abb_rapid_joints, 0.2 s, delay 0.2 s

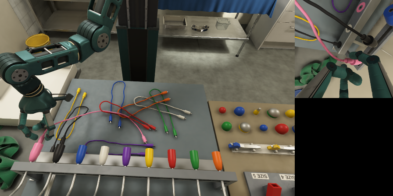R joints 35 34 71 -4 -110 -36, 543 -277 997, 56 0 -83, 83 0 56, 35, tips 0 30 106, 21 12 152, -21 12 152. Torso joints 824. Base. Camera 780 68 1526, -61 0 -79, -3 100 3
MoveAbsJ [35.1,33.7,71.3,-3.8,-110.1,-36.0], vmax, fine, tool0;
g_MoveTo 35.2;
Set_thumb [0.0,29.7,105.9];
Set_index [20.8,12.0,152.1];
Set_middle [-20.7,12.0,152.2];
Set_torso [824.1];
Set_base [0.0,0.0,0.0];

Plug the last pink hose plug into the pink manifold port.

MoveAbsJ [35.6,24.4,89.4,0.0,-112.1,-39.2], vmax, fine, tool0;
g_MoveTo 34.7;
Set_thumb [0.0,29.6,106.0];
Set_index [20.3,11.7,151.6];
Set_middle [-20.6,11.6,152.4];
